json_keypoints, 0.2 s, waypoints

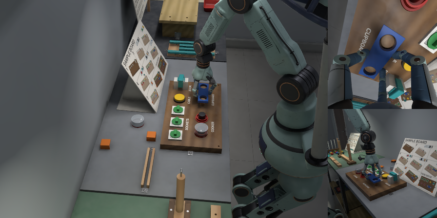R 323 -272 827, 0 0 -100, 100 1 0, 56, tips 0 -41 147, 27 17 146, -29 17 146. Base. Camera 331 1241 1982, 8 -76 -64, -99 -11 0
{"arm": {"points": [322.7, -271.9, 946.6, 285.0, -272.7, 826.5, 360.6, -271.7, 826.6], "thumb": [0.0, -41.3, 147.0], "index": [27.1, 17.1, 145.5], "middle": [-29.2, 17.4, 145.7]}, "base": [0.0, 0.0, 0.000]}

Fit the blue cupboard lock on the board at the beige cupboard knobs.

{"arm": {"points": [323.4, -271.1, 941.5, 293.5, -271.9, 821.5, 353.6, -271.1, 821.6], "thumb": [0.0, -24.8, 143.6], "index": [24.8, 5.5, 143.4], "middle": [-28.9, 8.3, 144.5]}}
